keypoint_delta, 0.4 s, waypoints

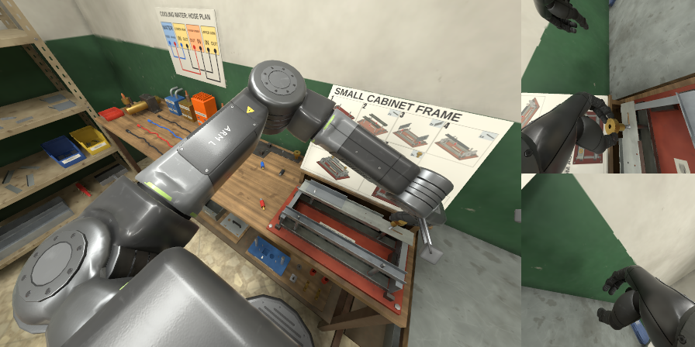R 620 342 104, 53 84 4, 77 -51 39, 33, tips 15 23 124, 24 70 125, 7 71 125, -10 40 66, -22 39 60. L 383 435 238, 4 93 37, -100 0 9, 24, tips 14 -27 124, 23 -66 126, 6 -66 125, -10 -43 56, -22 -42 51. Base. Head 34 46. Camera 578, -1 72 69, 100 1 0

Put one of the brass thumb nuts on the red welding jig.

R500500500503497501496502498t500500500i500500500m500499500r500501499l500500500 L500501506515505487485505490t501479494i498511497m500510496r500500500l500500500 B500500500
